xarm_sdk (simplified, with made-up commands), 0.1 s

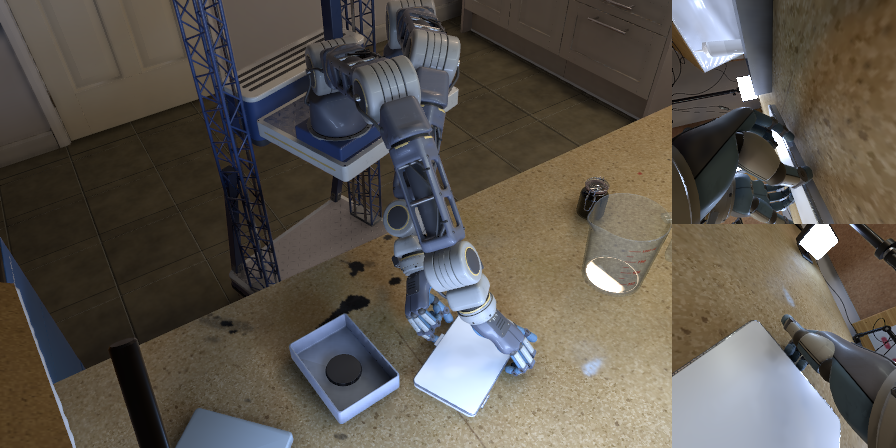R 826 -381 4, -6 -1 -100, 98 18 -6, 0, tips 54 80 67, 19 67 88, 4 71 93, -11 65 89. L 719 -413 14, 69 13 -71, -22 98 -4, 28, tips 13 -4 103, 18 -53 105, 6 -37 62, -8 -28 56. Camera 1104 -976 909, -56 49 -67, 71 70 -8
right.set_servo_cartesian([826.1, -381.2, 3.9, -176.7, -0.3, 100.2])
right.set_gripper_position(0)
right.move_thumb(54.5, 80.4, 66.5)
right.move_index(19.3, 67.5, 87.6)
right.move_middle(4.0, 70.7, 93.3)
right.move_ring(-10.7, 65.4, 89.0)
left.set_servo_cartesian([719.1, -412.6, 14.1, -176.9, 44.9, -165.2])
left.set_gripper_position(296)
left.move_thumb(13.1, -4.4, 103.4)
left.move_index(17.6, -53.5, 104.9)
left.move_middle(5.6, -36.8, 62.2)
left.move_ring(-8.2, -27.8, 56.4)

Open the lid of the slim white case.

right.set_servo_cartesian([822.6, -383.7, 2.5, -176.7, -0.3, 100.3])
right.move_thumb(54.5, 80.4, 66.4)
right.move_index(19.3, 67.6, 87.6)
right.move_middle(4.2, 70.8, 93.8)
right.move_ring(-10.7, 65.6, 89.0)
left.set_servo_cartesian([722.3, -413.2, 14.8, -175.0, 44.8, -162.4])
left.set_gripper_position(310)
left.move_thumb(12.7, -3.9, 103.2)
left.move_index(17.6, -56.5, 105.9)
left.move_middle(5.6, -36.8, 61.9)
left.move_ring(-8.2, -27.8, 56.5)
